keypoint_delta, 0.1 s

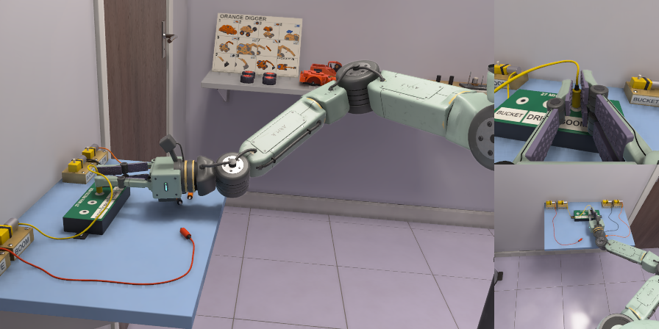R -251 396 881, -100 6 -5, -5 -5 100, 10. Camera 459, 2 37 93, 100 -6 0

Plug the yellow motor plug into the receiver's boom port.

R500509492498507522501509504
